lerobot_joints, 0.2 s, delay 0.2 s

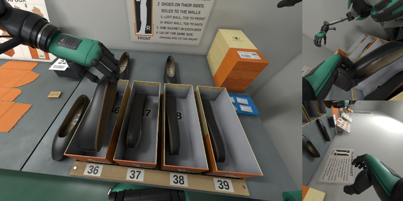R joints 108 96 -69 117 116 -41 -69, 534 -337 343, 84 -7 -54, 24 93 26, 72, tips 15 3 124, 21 90 125, 4 90 125, -13 91 122, -27 92 108. L joints 98 66 -76 116 133 -64 -64, 424 99 176, 9 -29 -95, 25 93 -26, 29, tips 14 -23 124, 20 -68 125, 4 -67 125, -13 -66 122, -27 -64 109. Torso joints 173. Base. Head -5 41. Camera 175 -7 407, 60 -6 -80, -8 -100 2
{"right_j1.pos": 108.1, "right_j2.pos": 96.2, "right_j3.pos": -69.1, "right_j4.pos": 116.5, "right_j5.pos": 115.5, "right_j6.pos": -40.6, "right_j7.pos": -69.1, "right_grip.pos": 75, "right_thumb_x.pos": 14.9, "right_thumb_y.pos": 2.7, "right_thumb_z.pos": 124.3, "right_index_x.pos": 21.3, "right_index_y.pos": 89.9, "right_index_z.pos": 125.4, "right_middle_x.pos": 4.2, "right_middle_y.pos": 90.4, "right_middle_z.pos": 125.3, "right_ring_x.pos": -12.8, "right_ring_y.pos": 91.0, "right_ring_z.pos": 121.6, "right_little_x.pos": -27.5, "right_little_y.pos": 91.6, "right_little_z.pos": 108.4, "left_j1.pos": 98.0, "left_j2.pos": 66.3, "left_j3.pos": -75.9, "left_j4.pos": 115.9, "left_j5.pos": 132.7, "left_j6.pos": -63.6, "left_j7.pos": -63.5, "left_grip.pos": 31, "left_thumb_x.pos": 14.2, "left_thumb_y.pos": -22.7, "left_thumb_z.pos": 124.2, "left_index_x.pos": 20.2, "left_index_y.pos": -67.6, "left_index_z.pos": 125.1, "left_middle_x.pos": 4.1, "left_middle_y.pos": -66.6, "left_middle_z.pos": 125.2, "left_ring_x.pos": -12.8, "left_ring_y.pos": -66.2, "left_ring_z.pos": 121.6, "left_little_x.pos": -27.1, "left_little_y.pos": -63.8, "left_little_z.pos": 109.2, "t1.pos": 173.4, "forward.pos": 0.0, "left.pos": 0.0, "turn_left.pos": 0.0, "pan.pos": -4.6, "tilt.pos": 40.7}

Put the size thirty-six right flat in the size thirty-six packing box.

{"right_j1.pos": 108.1, "right_j2.pos": 96.2, "right_j3.pos": -69.1, "right_j4.pos": 116.5, "right_j5.pos": 115.6, "right_j6.pos": -40.6, "right_j7.pos": -69.2, "right_grip.pos": 76, "right_thumb_x.pos": 15.0, "right_thumb_y.pos": 2.8, "right_thumb_z.pos": 124.3, "right_index_x.pos": 21.3, "right_index_y.pos": 90.1, "right_index_z.pos": 125.4, "right_middle_x.pos": 4.2, "right_middle_y.pos": 90.6, "right_middle_z.pos": 125.3, "right_ring_x.pos": -12.9, "right_ring_y.pos": 91.2, "right_ring_z.pos": 121.6, "right_little_x.pos": -27.7, "right_little_y.pos": 92.8, "right_little_z.pos": 108.3, "left_j1.pos": 92.0, "left_j2.pos": 67.2, "left_j3.pos": -77.8, "left_j4.pos": 118.1, "left_j5.pos": 128.3, "left_j6.pos": -57.7, "left_j7.pos": -67.0, "left_grip.pos": 15, "left_thumb_x.pos": 16.6, "left_thumb_y.pos": -57.6, "left_thumb_z.pos": 111.1, "left_index_x.pos": 20.1, "left_index_y.pos": -49.7, "left_index_z.pos": 119.1, "left_middle_x.pos": 3.8, "left_middle_y.pos": -57.2, "left_middle_z.pos": 122.0, "left_ring_x.pos": -11.9, "left_ring_y.pos": -60.8, "left_ring_z.pos": 120.2, "left_little_x.pos": -27.1, "left_little_y.pos": -63.7, "left_little_z.pos": 109.3, "t1.pos": 173.5, "forward.pos": 0.1, "left.pos": 0.0, "turn_left.pos": 0.0, "pan.pos": -4.5, "tilt.pos": 40.7}
